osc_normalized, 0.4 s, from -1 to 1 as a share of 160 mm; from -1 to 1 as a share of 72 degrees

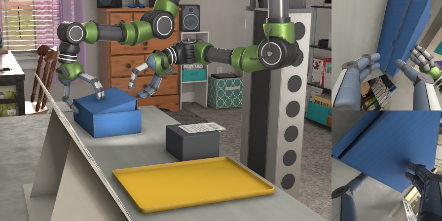R 591 -44 80, -36 42 -83, -72 44 53, 81, tips 0 -48 146, 12 52 146, -12 48 147. L 413 -45 110, 66 -5 -75, 74 19 64, 33, tips 0 28 146, 12 -23 147, -12 -23 147. Base. Camera 1028 1551 454, -40 -88 -24, -91 41 1

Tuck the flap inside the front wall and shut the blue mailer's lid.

[-0.010, 0.007, -0.053, -0.049, -0.083, 0.014, -0.26, 0.000, -0.050, 0.000, 0.000, 0.010, -0.002, 0.000, 0.026, 0.000, -0.079, 0.172, 0.171, -0.335, 0.178, 0.239, 0.51, 0.000, -0.007, 0.000, 0.000, 0.000, 0.000, 0.000, 0.000, 0.000, 0.000, 0.000, 0.000]
